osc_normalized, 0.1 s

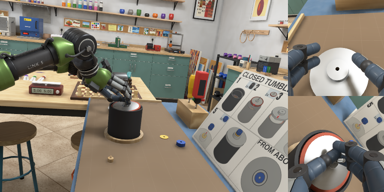R 570 -11 134, 84 -1 -54, 42 -62 66, 0, tips 0 -1 142, 12 4 146, -12 5 147. L 608 230 74, 88 4 -48, -6 -98 -20, 48, tips 0 33 146, 12 -32 146, -12 -32 146. Camera 385 -754 354, 30 92 -26, 95 -28 11

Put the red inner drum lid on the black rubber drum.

[0.002, 0.001, 0.005, 0.000, 0.000, 0.000, 1.00, 0.000, 0.000, 0.000, 0.000, 0.000, 0.000, 0.000, 0.000, 0.000, 0.000, 0.000, 0.000, 0.000, 0.000, 0.000, 0.23, 0.000, 0.000, 0.000, 0.000, 0.000, 0.000, 0.000, 0.000, 0.000]
